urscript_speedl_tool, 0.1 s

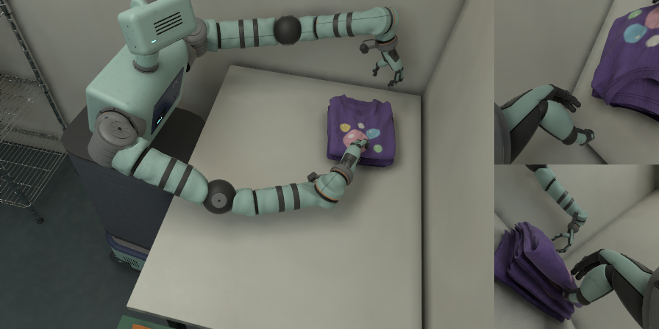R 336 952 792, 58 58 57, 29 -80 52, 28, tips 12 20 105, 18 60 105, 4 60 105. L 441 894 1056, -14 97 21, -82 -23 52, 45, tips 12 -10 104, 18 -68 105, 3 -68 105. Base. Camera 1018, 0 79 62, 100 0 0

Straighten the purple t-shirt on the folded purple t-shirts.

speedl(in_tool([-0.019, -0.001, -0.018, 0.09, 0.01, -0.03]), a=5) # right
rq_move(142) # right
set_thumb([0.000, -0.011, 0.000]) # right
set_index([0.000, 0.012, 0.000]) # right
set_middle([0.000, 0.011, 0.000]) # right
speedl(in_tool([0.000, 0.000, 0.000, 0.00, 0.00, 0.00]), a=5) # left
rq_move(112) # left
set_thumb([0.000, 0.000, 0.000]) # left
set_index([0.000, 0.000, 0.000]) # left
set_middle([0.000, 0.000, 0.000]) # left
set_base([0.000, 0.000, 0.00])
